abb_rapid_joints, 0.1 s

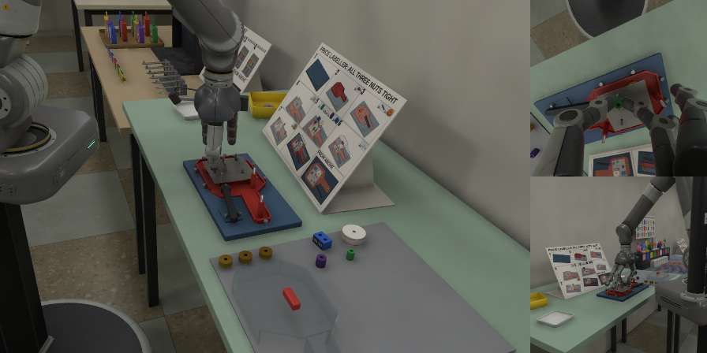R joints -9 10 14 128 -17 50 -83, 428 154 937, 0 0 -100, -11 99 0, 9, tips 0 -18 175, 30 94 176, 0 14 178, -30 102 174. Torso joints 718. Base. Camera 608 -770 1450, -6 86 -51, 99 12 9
MoveAbsJ [-9.1,10.4,14.5,127.7,-16.9,49.5,-82.8], vmax, fine, tool0;
g_MoveTo 8.9;
Set_thumb [0.0,-17.9,175.4];
Set_index [30.3,94.1,176.0];
Set_middle [0.0,14.3,178.0];
Set_ring [-30.3,101.6,174.2];
Set_torso [718.3];
Set_base [0.0,0.0,0.0];

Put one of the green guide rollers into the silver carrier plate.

MoveAbsJ [-9.3,11.4,14.4,128.2,-16.8,47.7,-81.9], vmax, fine, tool0;
g_MoveTo 0.0;
Set_thumb [0.0,-10.0,172.0];
Set_index [30.3,94.2,175.9];
Set_middle [0.0,-0.6,172.0];
Set_ring [-30.3,107.6,169.9];
